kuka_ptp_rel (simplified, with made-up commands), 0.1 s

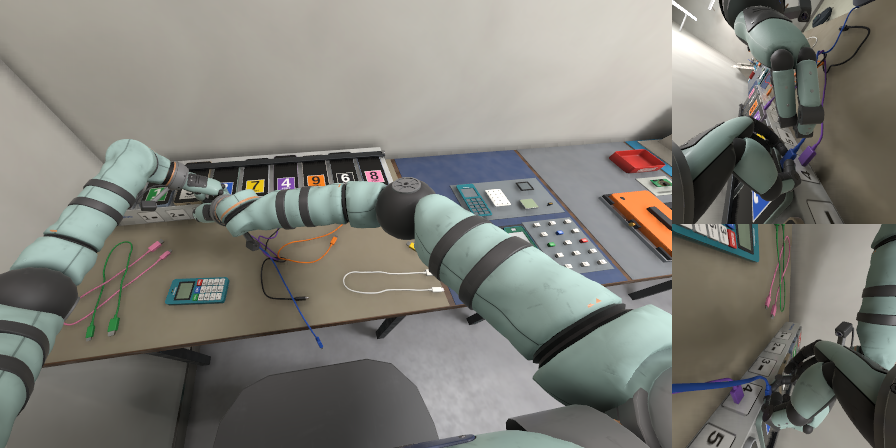R joints 85 5 -83 65 34 -39 18, 565 212 850, 72 3 -69, 1 100 5, 18, tips 14 18 91, 14 61 92, 5 36 62. L joints 57 39 -29 57 119 -91 -56, 607 217 824, 14 -9 -99, 0 100 -9, 3, tips 15 -28 91, 16 -48 92, 5 -38 53. Torso joints 217. Base. Head -9 46. Camera 154 -10 1328, 57 -10 -82, -15 -99 2

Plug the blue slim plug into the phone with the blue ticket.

R: PTP_REL {A1 0.00, A2 0.06, A3 0.03, A4 0.12, A5 0.01, A6 -0.08, A7 0.03}
L: GRIP(0.0)
